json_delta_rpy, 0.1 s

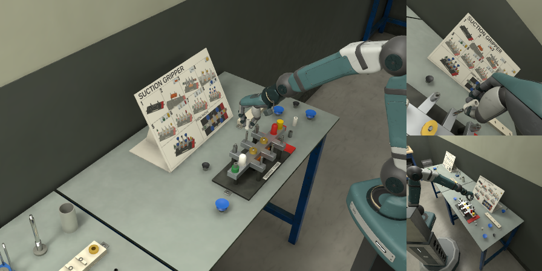R 326 -444 982, -1 -5 -100, 53 -85 4, 5, tips 15 34 124, 25 53 125, 6 55 125. Base. Camera 898 680 1906, -27 -74 -62, -95 31 5

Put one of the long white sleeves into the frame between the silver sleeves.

{"arm": {"position": {"x": -0.4, "y": 0.3, "z": -2.0}, "grip": 0.00}}
